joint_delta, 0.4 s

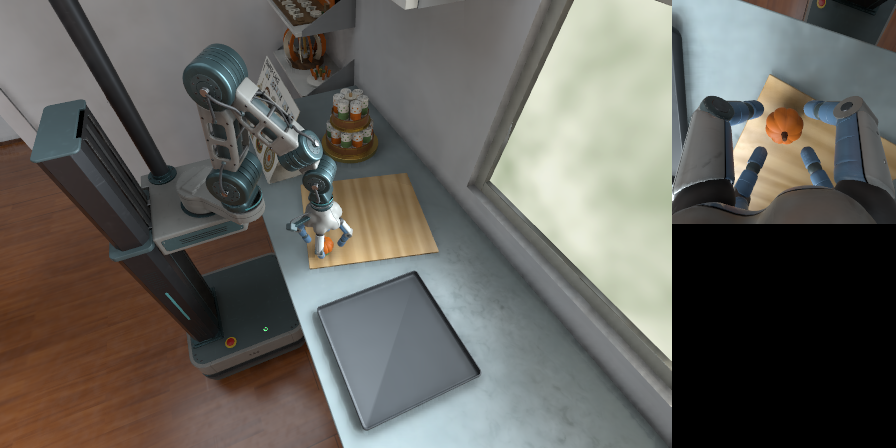R joints 51 -17 -1 146 0 35 -94, 349 -256 887, -1 0 -100, 50 87 0, 78, tips 0 -49 157, 48 0 158, 0 48 157, -48 0 158. Torso joints 589. Base. Camera 177 -813 1683, 22 59 -78, 93 -37 -2

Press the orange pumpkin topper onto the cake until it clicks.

R531445541507500449524474t500511499i489500499m500489499r511500499 B500500500
